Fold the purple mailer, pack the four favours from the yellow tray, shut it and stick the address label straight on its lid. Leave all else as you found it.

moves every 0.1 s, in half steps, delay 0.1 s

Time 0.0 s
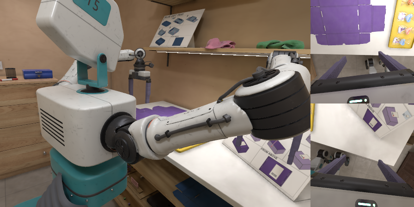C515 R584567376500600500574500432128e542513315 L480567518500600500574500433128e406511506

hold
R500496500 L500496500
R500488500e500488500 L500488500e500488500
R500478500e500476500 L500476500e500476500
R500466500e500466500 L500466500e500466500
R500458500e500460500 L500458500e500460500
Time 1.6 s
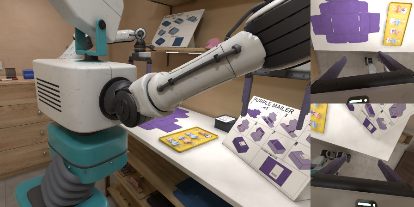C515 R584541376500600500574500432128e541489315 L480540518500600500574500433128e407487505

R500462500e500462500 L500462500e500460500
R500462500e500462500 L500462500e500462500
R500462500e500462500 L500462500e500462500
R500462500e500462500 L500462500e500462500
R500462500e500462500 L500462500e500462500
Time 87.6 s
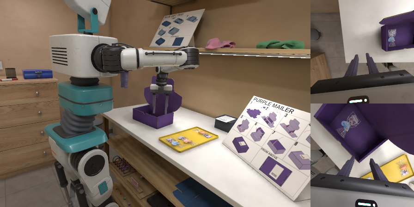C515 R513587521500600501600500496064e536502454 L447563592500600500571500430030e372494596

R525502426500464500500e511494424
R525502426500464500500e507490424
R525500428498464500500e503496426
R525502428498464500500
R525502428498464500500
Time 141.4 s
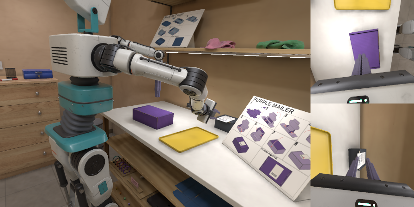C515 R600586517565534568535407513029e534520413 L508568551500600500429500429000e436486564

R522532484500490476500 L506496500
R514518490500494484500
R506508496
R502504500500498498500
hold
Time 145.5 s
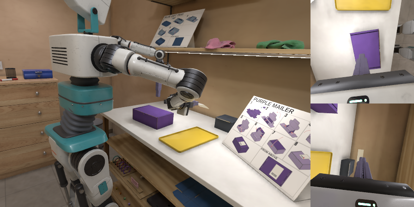C515 R564568523562518576514402512000e531521404 L509567552500600500429500430000e436486563

R400508525504496496500e504536536
R400506525504496496500
R398506525504496496500
R398506525504496496500
R400506525504496496500e491552558
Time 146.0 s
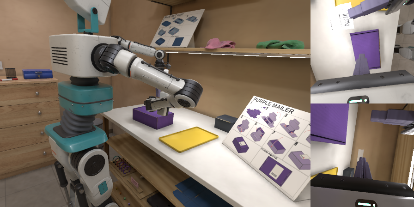C515 R536570529560513579510401509000e532532414 L509567552500600500429500430000e436486563

R400506525502496496500
R400508525502496496500
R400508525504496498500
R400514525504496498500e463560566
R408522523502496496500e459554562
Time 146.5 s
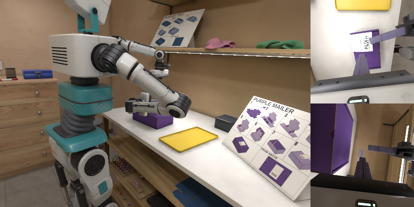C515 R509572536558509581507400506000e526548431 L509567552500600500429500430000e436486563

R438536515e464542538
R470546506502498498500e476528516
R490534502
R496518502
R498506502
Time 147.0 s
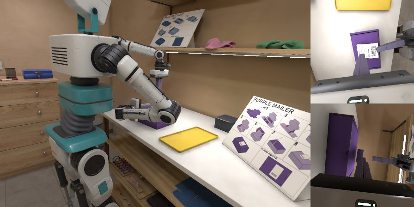C515 R497581539556506582505400504000e518558440 L509568552500600500429500430000e436487563

hold
hold
R506508504 L508530510e508514494
R510516508 L514560516
R506526504 L514580514
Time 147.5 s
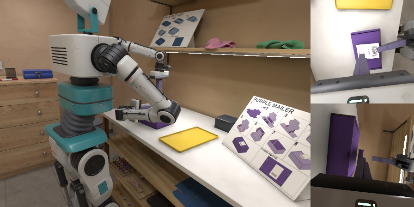C515 R498582539556507582505400505000e518558440 L510572553500600500429500429000e437488562

R496530498 L508584508
R494520496 L504574504500500498500
L502558502e506530496
L500540500
R500500500500500500513 L500526498
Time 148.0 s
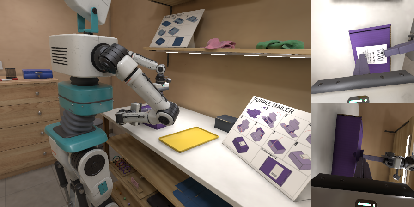C515 R498587539556507582505400505000e516560440 L512591555500600500429500429000e440500561

L500512502
hold
hold
R500500500 L500510500
hold
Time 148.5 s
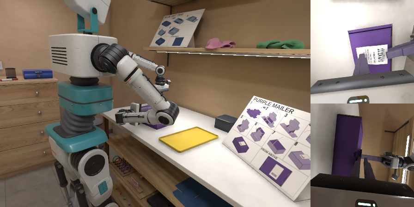C515 R497587539556506582505400505014e516560440 L512592555500600500429500430000e440502561

R500500500
R492500492
R482500482
R476500476
R478502474 L500508500
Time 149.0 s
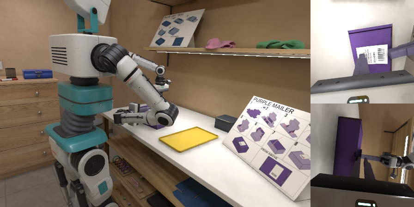C515 R495587537556506582505400505014e516560439 L512592555500600500429500429000e440502561

R494500476 L498498500
R512498478e514488484 L496488496
R526496474e522478478 L484480484
R530494468 L470482470
R534494464500500500500 L468496468
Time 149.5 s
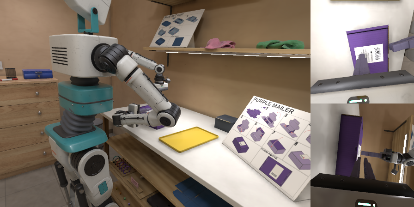C515 R496586529556507582505400505014e517559435 L509589552500600500429500429000e439499562

R538494464500498500504 L472512474
R540492464500496500500 L484522486e498498502
R540488464500492500508 L494520496
R540486468500490500500 L500504498
R540484472500486500510 L496488496
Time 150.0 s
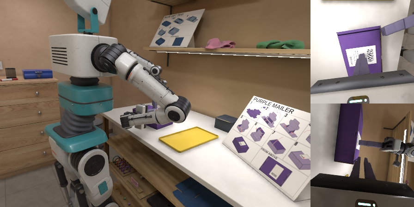C515 R507584520552507585505400505022e524549421 L505592548500600500429500429000e437496565

R538484474500484500500e523430444 L484478484
R538482472500484500504e515430446 L470478472
R536484474500486500500 L466494466
R534486476500486500500 L470512472
R528488482500488500500 L484524484
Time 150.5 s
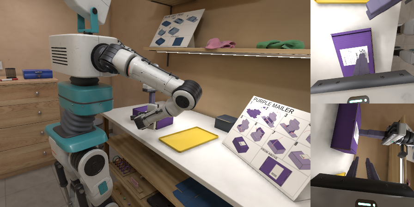C515 R517579512540507591504400506029e529531406 L499589541501600500429501429000e435491566

R520492486500492500500 L494526494
R512496492500496500500 L500518498
R506498496 L500508500
hold
hold
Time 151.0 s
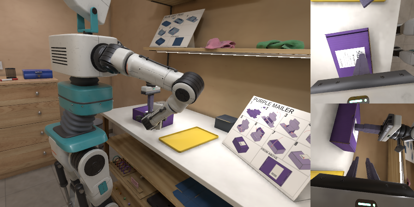C515 R521577510535507593504400506029e528524398 L497592540500600500429500429000e435492567

hold
L500486502
L498462506500500500510e492472502
L490444520500500500500e480460512
L480440538500500500522e466462526
L473444554e456466533
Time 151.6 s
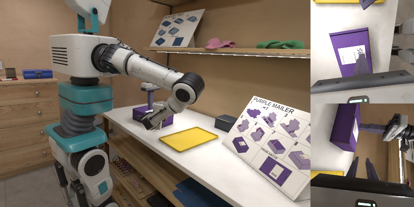C515 R521578510535507593504400506029e528524398 L496585542500600500429501429000e433487568

R500500500500498500500 L471452558500500502529e456472531
L473462548500500502500e462478526
L480472536
R500502500 L488484522
L496492512
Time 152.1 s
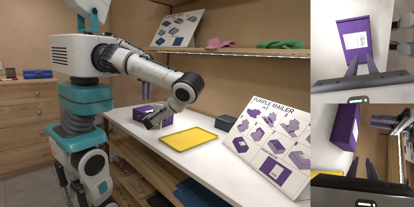C515 R521577510534507594504400506029e527523398 L489573555500600500429500429030e422480576

hold
hold
hold
hold
hold
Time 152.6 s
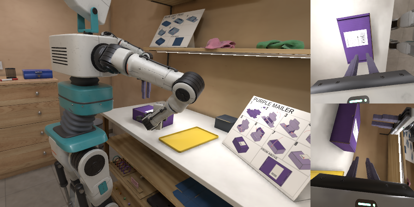C515 R521578510534507594504400506029e528523398 L489572557500600500429500429030e421480576

hold
hold
hold
hold
hold
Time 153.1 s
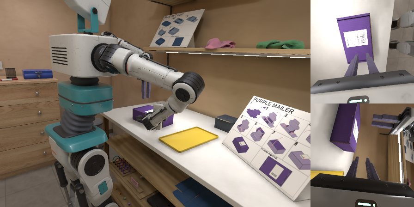C515 R521578510534507594504400506029e528523398 L489572557500600500429500429030e421480576

done
